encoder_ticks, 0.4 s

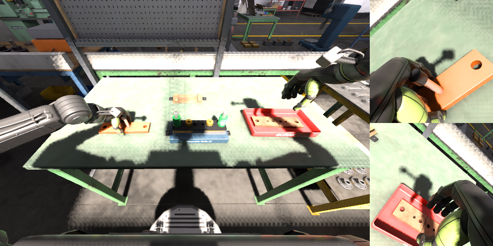R joints 110 80 -82 116 83 -84 37, 432 -358 181, 0 -1 -100, 100 -1 0, 44, tips 15 17 125, 22 77 125, 4 76 125, -13 77 122, -27 79 109. L joints 80 73 -82 123 60 -63 53, 456 270 16, -1 -7 -100, -100 8 0, 48, tips 16 -18 124, 21 -81 125, 4 -80 125, -12 -79 121, -28 -76 109. Torso joints 321. Base. Head 0 48. Camera 100 0 438, 67 0 -74, 0 -100 0
3302,2958,1114,3373,2993,1095,2465,44,15,17,125,22,77,125,4,76,125,-13,77,122,-27,79,109,2958,2880,1110,3450,2733,1335,2655,48,16,-18,124,21,-81,125,4,-80,125,-12,-79,121,-28,-76,109,321,0,0,2048,2049,2593

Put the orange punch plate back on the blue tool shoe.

3302,2959,1114,3373,2993,1095,2465,44,15,17,125,21,77,125,4,76,125,-13,77,122,-27,79,109,3002,2878,1149,3451,2798,1280,2629,33,19,-58,110,21,-57,121,5,-66,122,-12,-73,120,-28,-76,109,321,0,0,2048,2048,2592
